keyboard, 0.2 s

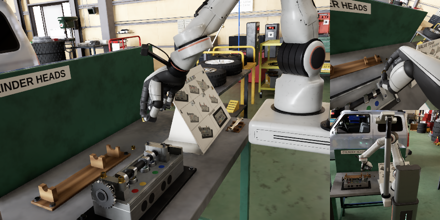R -79 290 839, -35 93 -13, -30 3 95, 0, tips 25 50 154, 26 80 156, 10 63 92, -14 60 82, -31 58 75. Base. Camera 476, -2 29 96, 100 6 0

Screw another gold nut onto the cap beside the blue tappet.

> d4 f33 s12 q1 x1
